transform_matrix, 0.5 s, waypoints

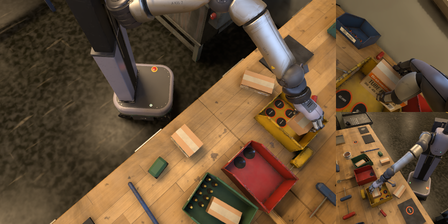R 675 -422 110, 27 -11 -96, 67 -69 27, 57, tips 12 7 105, 17 79 107, 3 75 105, -11 76 102. Camera 224 -648 772, -2 32 -95, 100 6 0
matrix: 0.695 0.666 0.271 0.675 0.710 -0.695 -0.114 -0.422 0.112 0.272 -0.956 0.110; gripper: 0.057; thumb: 0.012 0.007 0.105; index: 0.017 0.079 0.107; middle: 0.003 0.075 0.105; ring: -0.011 0.076 0.102

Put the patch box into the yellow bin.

matrix: 0.694 0.664 0.278 0.676 0.711 -0.693 -0.118 -0.421 0.114 0.279 -0.953 0.048; gripper: 0.043; thumb: 0.013 0.036 0.100; index: 0.017 0.070 0.108; middle: 0.004 0.065 0.104; ring: -0.010 0.071 0.102
